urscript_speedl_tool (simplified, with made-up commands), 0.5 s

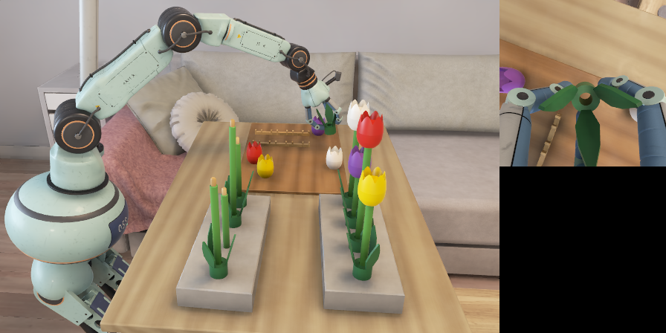R 249 546 1421, 50 85 16, -18 28 -94, 38, tips 0 -21 146, 25 14 146, -27 16 146. Base. Camera 665, -1 45 89, 100 1 0

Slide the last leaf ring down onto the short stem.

speedl(in_tool([0.021, -0.007, -0.044, 0.00, 0.00, 0.00]), a=5)
rq_move(214)
set_thumb([0.000, 0.000, 0.000])
set_index([0.000, 0.000, 0.000])
set_middle([0.000, 0.000, 0.000])
set_base([0.000, 0.000, 0.000])
